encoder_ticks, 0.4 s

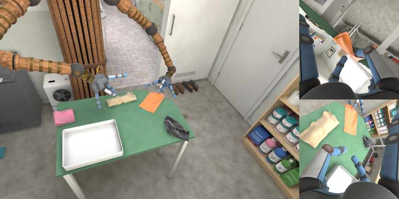R joints 32 76 -118 114 57 -27 85, 524 149 1062, 7 71 -70, 98 9 19, 28, tips 0 -24 179, 144 0 160, 0 24 179, -146 0 158. L joints 107 55 -130 55 163 -70 -138, 392 570 846, 66 -69 -30, -21 22 -95, 23, tips 0 20 179, 143 0 160, 0 -22 180, -144 0 159. Torso joints 555. Base. Camera 1378 15 1860, -64 30 -70, 34 94 9
2416,2913,710,3350,2693,1744,3018,28,0,-24,179,144,0,160,0,24,179,-146,0,158,3264,2678,564,2668,3900,1257,481,23,0,20,179,143,0,160,0,-22,180,-144,0,159,555,0,0,2048

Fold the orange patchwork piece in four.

2416,2913,710,3350,2693,1743,3018,28,0,-24,179,147,0,156,0,24,179,-146,0,158,3264,2720,533,2724,3910,1311,497,4,0,11,179,146,0,158,0,-12,179,-146,-1,157,555,0,0,2048
